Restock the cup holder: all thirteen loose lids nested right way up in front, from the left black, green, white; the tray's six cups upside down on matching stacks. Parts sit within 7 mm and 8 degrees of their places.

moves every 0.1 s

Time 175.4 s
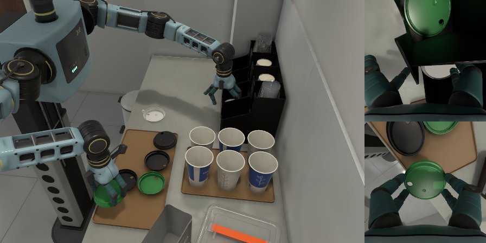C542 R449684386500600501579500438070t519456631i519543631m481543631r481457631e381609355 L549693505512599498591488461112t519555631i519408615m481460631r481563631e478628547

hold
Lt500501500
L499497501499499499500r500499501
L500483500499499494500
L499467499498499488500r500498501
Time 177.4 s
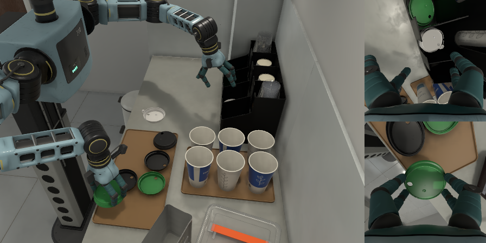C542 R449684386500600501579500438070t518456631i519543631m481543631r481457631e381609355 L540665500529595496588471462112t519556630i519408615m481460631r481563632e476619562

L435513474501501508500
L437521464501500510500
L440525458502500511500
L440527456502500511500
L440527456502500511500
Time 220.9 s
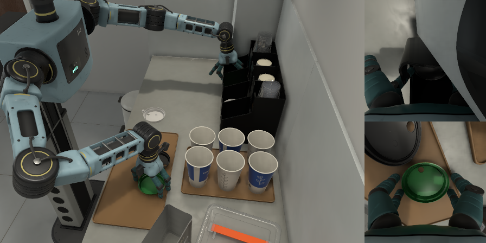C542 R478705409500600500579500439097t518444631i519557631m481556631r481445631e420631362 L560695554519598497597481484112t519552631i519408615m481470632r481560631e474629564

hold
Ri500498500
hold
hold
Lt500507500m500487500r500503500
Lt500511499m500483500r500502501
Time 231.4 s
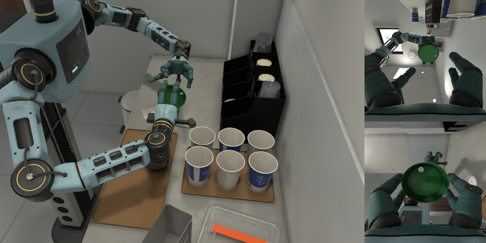C542 R495644447514500599500600500082t519451632i519549631m481548632r481452632e415644365 L497653485486500401599500486112t519553631i519408615m481472631r481560631e448641590

hold
hold
Ri501492501m501491500r501509500
hold
hold
Lt500503500m500487500r500503500
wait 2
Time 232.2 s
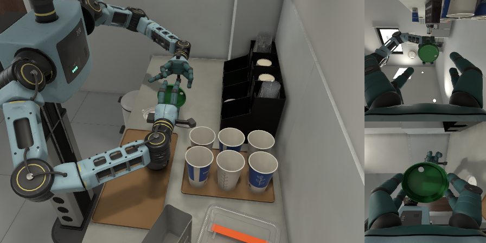C542 R495644447514500599500600500082t519451632i519549632m481548631r481452631e415644365 L497653485486500401599500486112t519555631i519408615m481465631r481562631e448641590

hold
hold
hold
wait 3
R500504513
R502509527
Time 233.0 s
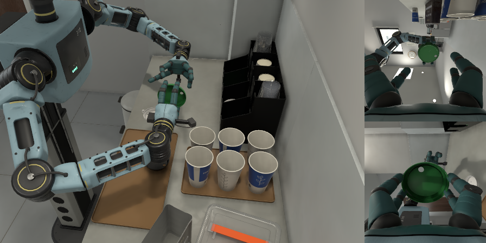C542 R495645449514500599500600500082t519451632i519549632m481548631r481452631e416644365 L497653485486500401599500486112t519556631i519408615m481460631r481563631e448641590

R504513540
R505515547
R505515549
R504513548
R504509545
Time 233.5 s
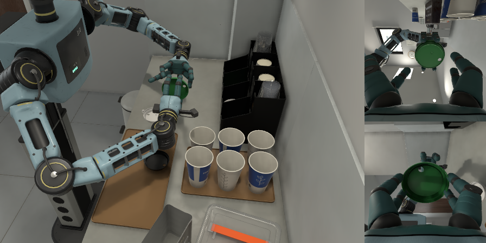C542 R498650465514499599500600501082t519451632i519549632m481548631r481452631e423651373 L497654485486500401599500486112t519556631i519408615m481460631r481563631e448641590

R504506541
R503503534
R502501527e515501512
R501500517
hold
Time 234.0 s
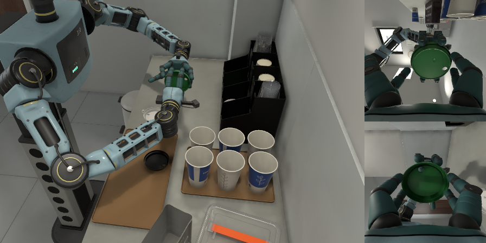C542 R499652479514500599500600500082t519451632i519549632m481548631r481452631e429653379 L497654485486500401599500486112t519556631i519408615m481460631r481563631e448641590

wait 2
Ri501492500m501491500r501509500
Ri501492500m501491500r501509500 Lt499499501
Ri501493500m501491500r501509500
Ri501493501m501491501r501509501 Lt499498501
hold
Lt500498500
Ri501492501m501490501r501509501 Lt501499499
Ri501492500m501490500r501509500
Ri501492500m501490500r501509500 Lt502500499
Ri501493500m501491500r501509500 L498501499
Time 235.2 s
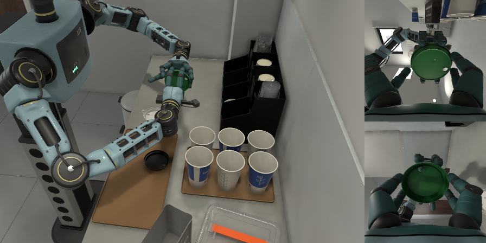C542 R499652479514500599500600500082t519451632i519549631m481548631r481452631e429653379 L497653485486500401599500486112t520556630i519408615m481460631r481563631e448641590

Ri501493501m501491501r501509501
Ri501493501m501491501r501509501 L498501500t499500501
Ri501492501m501490501r501509501
Rt499505500i501492500m501490500r501509500
Ri501492500m501490500r501509500
Ri501492500m501490500r501509500 Lt499500500
Ri501493501m501490501r501509501 Lt499497500m500509500r500497500
Ri501493501m501491501r501509501 Lt500497500m500513500
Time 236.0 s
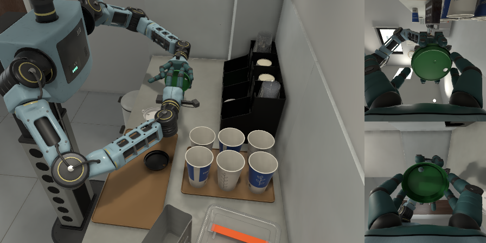C542 R499652479514500599500600500082t518451631i519549631m481548631r481452631e430653379 L496654485486500401599500486112t518555631i519408615m481462631r481563631e448641590

Ri501493501m501491501r501509501 Lt500496500
Ri501492501m501490501r501509501 Lt500495500m500510500r500497500
Ri501492501m501490501r501509501 Lt500494500m500513499r500496500
Lm500515498
Lt500494501r500495500
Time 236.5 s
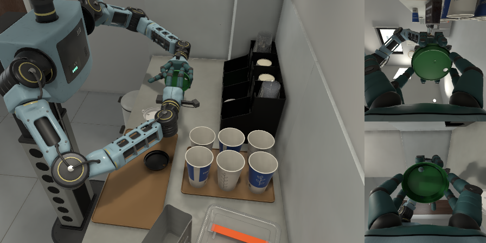C542 R499652479514500599500600500082t518451631i519549631m481548631r481452632e430653379 L496654485486500401599500486112t519553631i519408615m481469632r481561630e448641590

hold
Lt500494502r500494502
R498499500500500500500
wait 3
Rt500503500i500496500m500495500r500505500
Rt500499500i500499500m500499500r500499500
Rt500498500i500502500m500502500r500498500
Rt500496500i500504500m500504500r500496500
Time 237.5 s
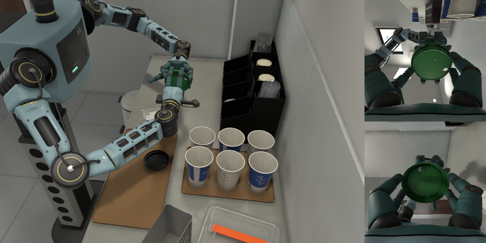C542 R499652479514500599500600500085t518449631i519551631m481550631r481450632e429653379 L496654485486500401599500486112t519553632i519408615m481469632r481560631e448641590

Rt500494500i500506500m500506500r500494500
R499500500
Ri500503500
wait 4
Rr500499499
hold
hold
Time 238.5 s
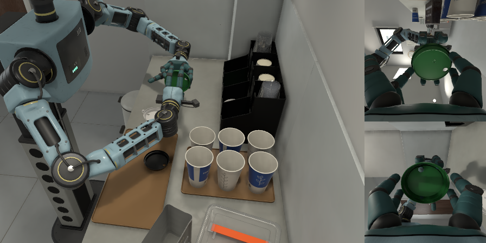C542 R499652479514500599500600500096t518444631i519556631m481555631r481444631e430653379 L496654485486500401599500486112t519553632i519408615m481469632r481561631e448641590

R497499484t500498500i500502500m500503500r500498500
R495499468r500498500
R493501458498500499500m500502500
R491503459495499497500 L499499501
R491506467489499495500 L501499510
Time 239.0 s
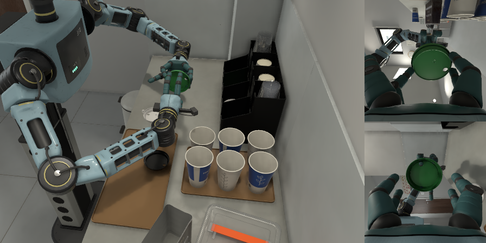C542 R497652467514503599501600497100t518442631i519558631m481558631r481442631e424651374 L496654485486500401599500486112t519553632i519408615m481469632r481561631e448641590

R491510476484499493500 L504500521501500499500
R491512482480498491500 L508501527506498496500
R492514485478497491500 L511502526512496494500
R492514485477496490500 L515502524518495492500
R492515485477496491500 L517502521520495491500
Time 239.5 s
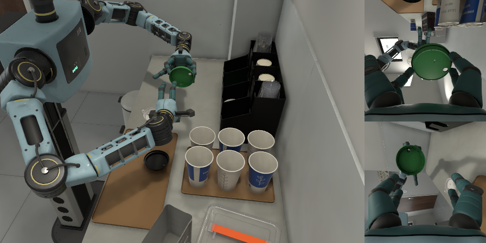C542 R494658460513528595514594470100t518442631i519558631m481558631r481442631e422643367 L501655495491514401599495490112t519553632i519408615m481469632r481561631e446636594

R491514485477496491500 L519502520522495490500
R491514485477495491500 L519502520522495490500
R491514486477494491500 L519503521522495490500
R492514486478493492500 L519503521522495490500
R492515486478493492500 L519503521523496490500
